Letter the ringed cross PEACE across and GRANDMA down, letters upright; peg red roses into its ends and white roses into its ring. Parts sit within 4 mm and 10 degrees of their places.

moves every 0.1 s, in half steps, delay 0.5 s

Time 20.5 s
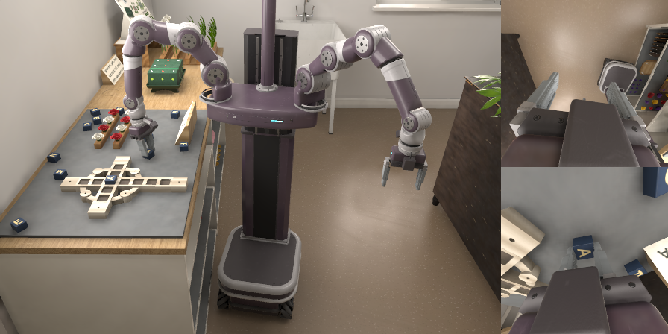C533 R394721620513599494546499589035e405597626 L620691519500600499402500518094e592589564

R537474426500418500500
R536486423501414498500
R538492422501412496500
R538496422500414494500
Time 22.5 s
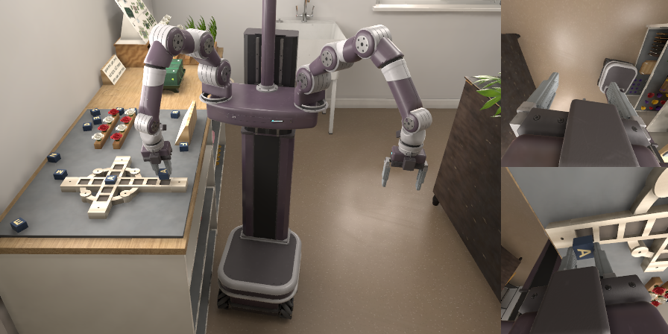C533 R421709565509597522400509501035e434593583 L621691519500600499402500518094e593589564

R500522500
R499516502
R496510499
R494508498497500501500
R497512501491500510500
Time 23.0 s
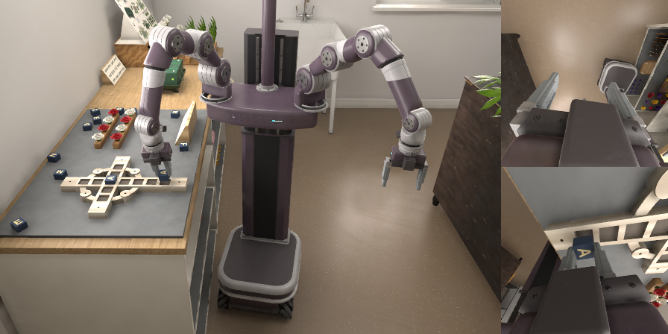C533 R421711565508597522400508501035e434594582 L621691519500600499402500518094e593589564

R501516504484500516500
R503510505487500513500
hold
hold
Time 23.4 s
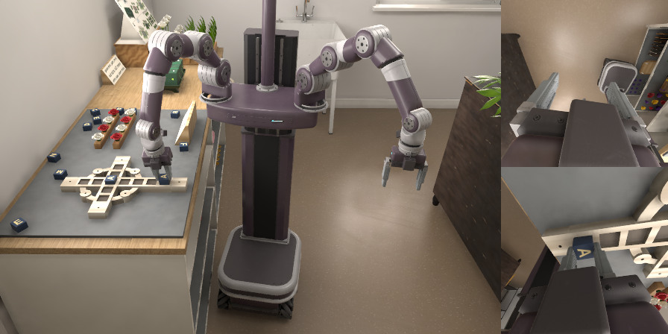C533 R420714564508597521400508501035e433597580 L621691519500600499402500518094e592589564

hold
R499502502501500498515
hold
R499500502498500499500
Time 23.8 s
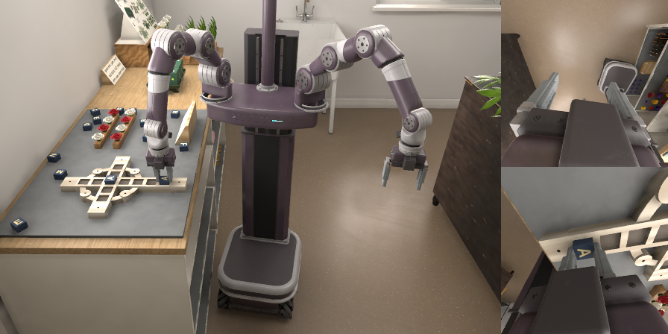C533 R421717565499599513400499501035e435596581 L621691519500600499402500518094e593589564

hold
R499494504
R496480505500502500500
R492464510500504500500
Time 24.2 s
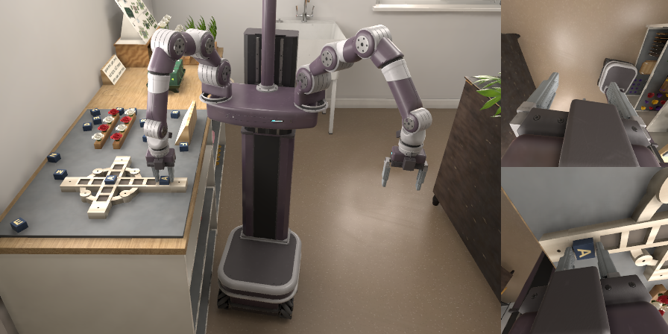C533 R421717565500599514400500501050e435596581 L621691519500600499402500518094e592589564

R477462526499510502500
R459470548499518504500
R440482575496526505500
R428488592496532507500
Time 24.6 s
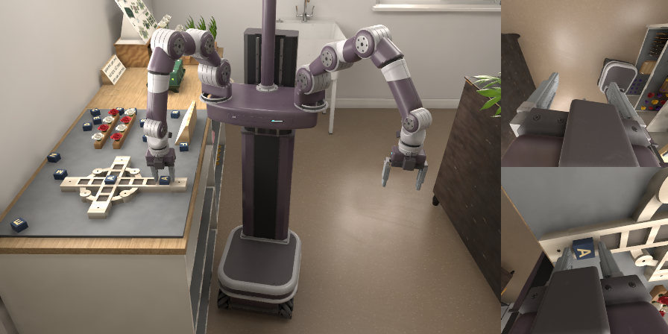C533 R421716565500599513400500501050e435596581 L621691519500600500402500518094e592589564

R425494602495536509500
R427496607495536509500
R432498610496536507500
R436498612496534507500
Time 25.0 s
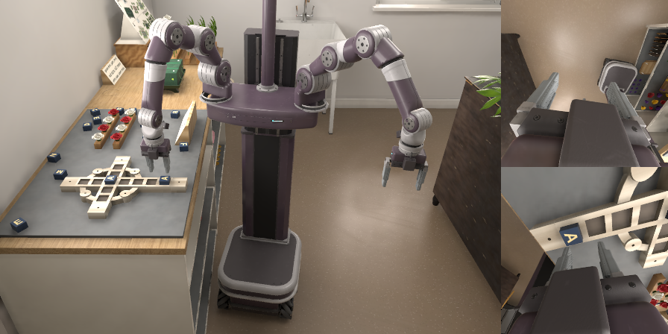C533 R414709572499599512401498511050e433590587 L621691519500600500402500518094e593589564

R441500615496534507500
R444500619496534507500
R448498620496534507500
R454498622494534506500
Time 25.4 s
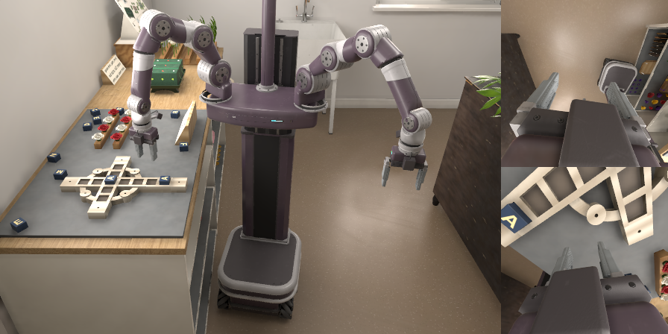C533 R399708594497600508407494536050e423587602 L621691519500600500402500518094e593589564

R459498624494534506500
R463500627496534505500
R468500629496534505500
R475502628494534504500
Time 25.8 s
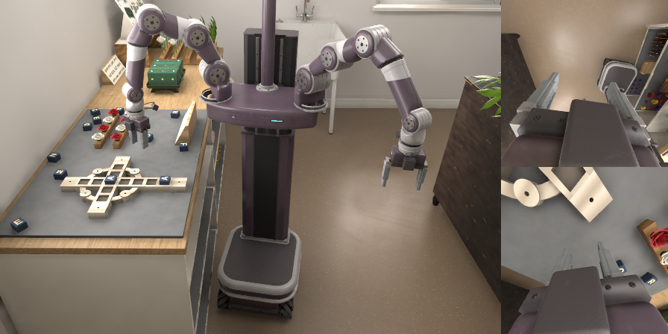C533 R386708618494600505419493559050e415586620 L621691519500600500402500518094e593589564

R480502630494534504500
R485506630494534504500
R490508625492532504500
R495510616495530503500
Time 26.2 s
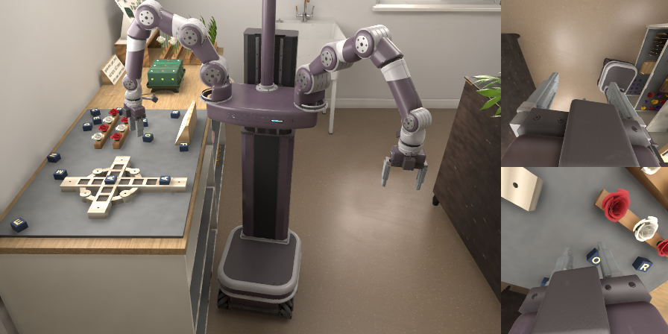C533 R378708644492600501437494577050e410587638 L621691519500600500402500518094e593589564

R501514593495524503500
R502518566497518501500
R501516534
R501512511
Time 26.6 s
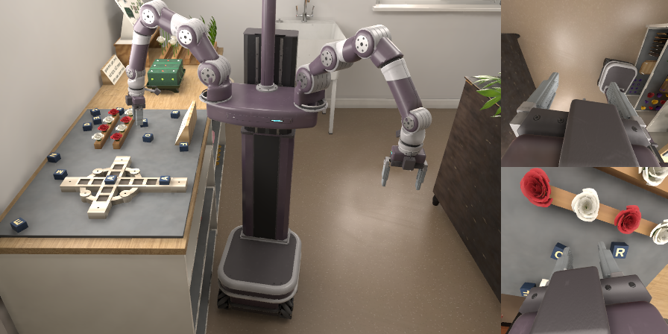C533 R374709672489599498458497591050e411591657 L621691520500600499402500518094e593589564

hold
hold
hold
hold
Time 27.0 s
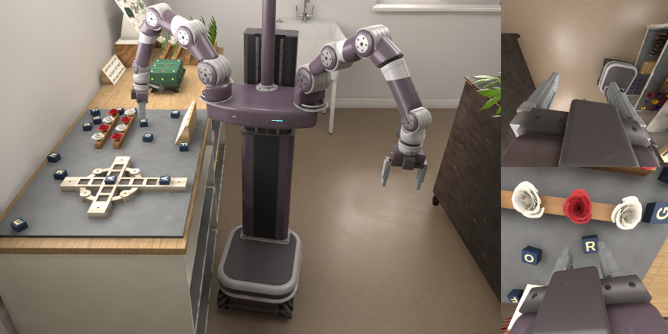C533 R374712689487599496472501596050e413596670 L621691520500600499402500518094e593589564

hold
hold
R501500498
hold
R501500498
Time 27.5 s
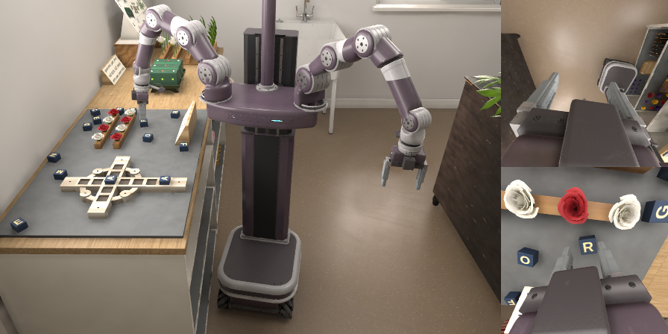C533 R375713690487599496472500596050e412598671 L621691520500600499402500518094e592589564

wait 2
R501498509500506500500
R501502515499510502500
R501514511
R501528504
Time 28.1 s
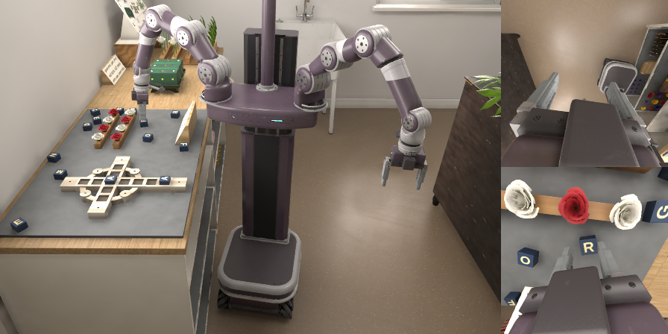C533 R375714689487599496472500596050e412598671 L621691520500600499402500518094e592589564

R500532500
R500528500
R501516498
R503506499500500500460
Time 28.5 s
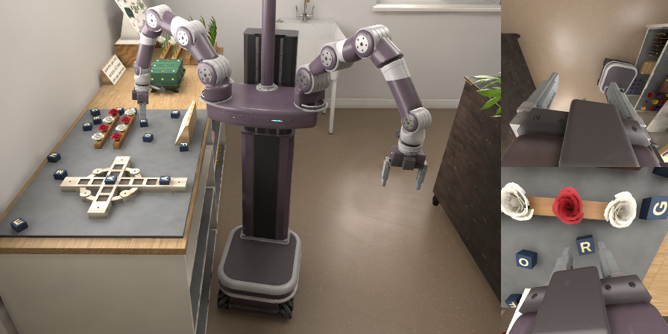C533 R375714691486599497477500597050e413598672 L621691520500600499402500518094e592589564

R500500500500500500460
R500500500500500500460
hold
hold
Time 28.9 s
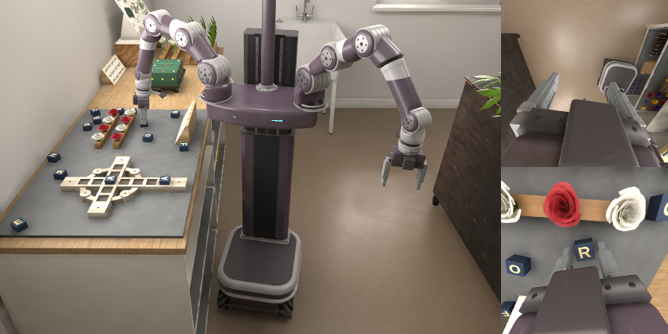C533 R375721692486599497477500597050e411603674 L620691520500600499402500518094e592589564

R500498500
R501494498
R500474494
R500454487
R496444467501502498500
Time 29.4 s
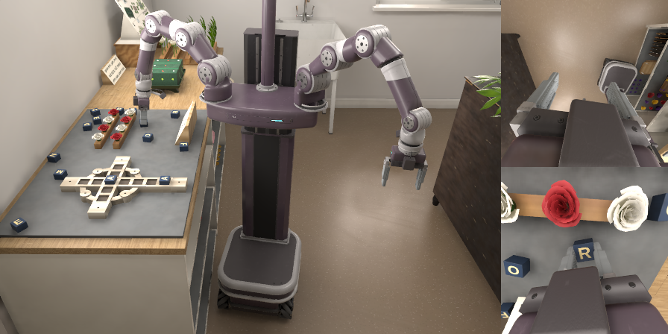C533 R375721692486599497477500597035e410604674 L621691520500600499402500518094e592589564

R493444443499504497500
R489450418499504497500
R486458401497506497500
R486468388497506497500
R486476382496506499500
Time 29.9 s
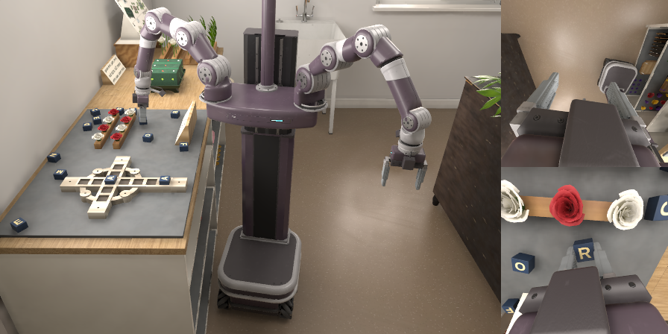C533 R374716690486599497477500597035e412600672 L620691520500600499402501518094e592589564

R485484379496506499500
R484488381495506496500
R483492379495506496500
R483496379496506499500
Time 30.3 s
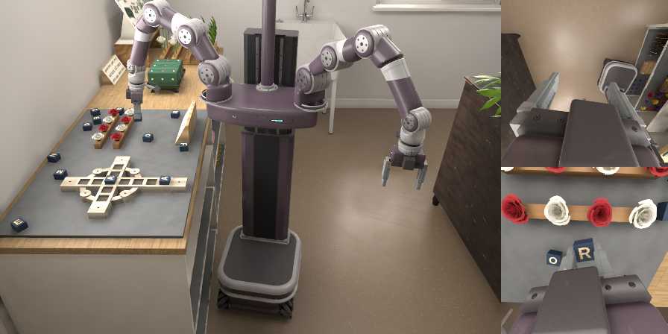C533 R372706674488599497480500598035e412590660 L621691520500600499402501518094e592589564

R485498379496508499500
R485498379497508497500
R483500379495506496500
R483502379494506498500
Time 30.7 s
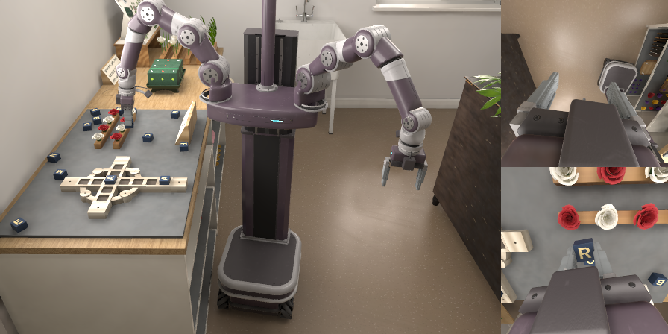C533 R369702649489599496485502599035e411586645 L621691519500600499402501518094e592589564

R483504379496506499500
R483504379496506499500
R483506379496506499500
R485508379497508497500
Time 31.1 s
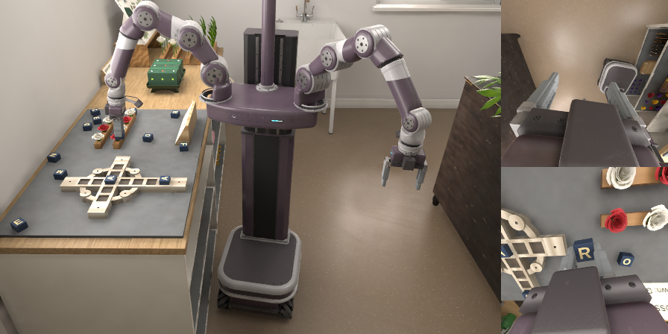C533 R365701623491599496491503600035e409587629 L620691519500600499402501518094e592589564

R485512386497508497500
R486518396496506499500
R490524423
R493526449496502501500
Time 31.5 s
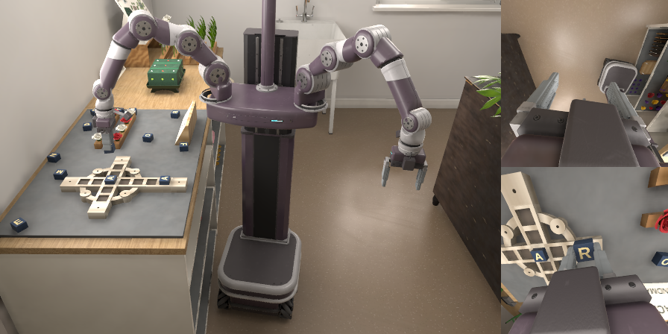C533 R362702597492600494495505600035e408591615 L620691519500600499402501518094e592589564

R495520475
R498512493
hold
hold
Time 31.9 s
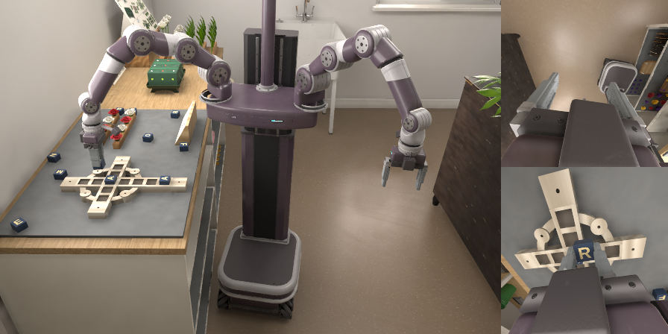C533 R358705572494600494501506600035e406601601 L620691519500600499402501518094e592589564

hold
hold
hold
hold
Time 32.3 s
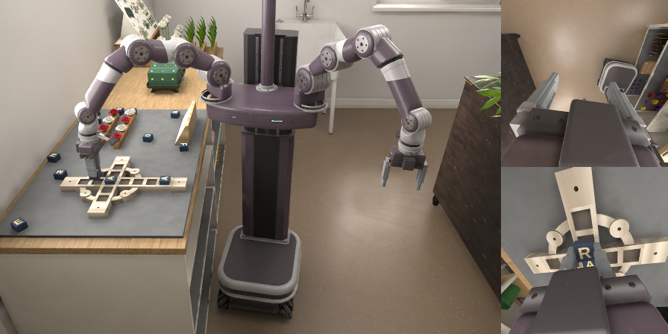C533 R357709565494599492501508600035e405606597 L620691519500600499402501518094e593589564

R501498504
hold
R501498503
hold
R502500501
R502508501
R503518503
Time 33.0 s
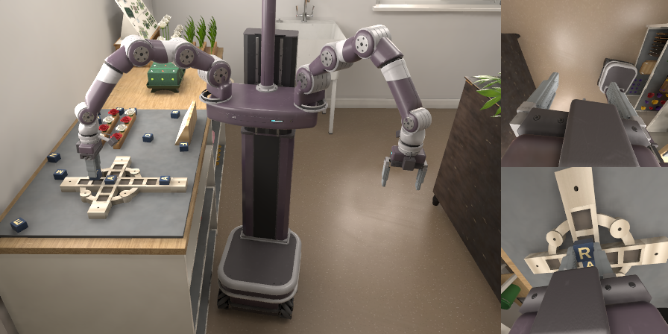C533 R357709565494599492501508600035e405606597 L620691519500600499402500518094e593589564

R503520503497500501500
R501514503
R498508506
R496506507502500501500
R499512504510500509500
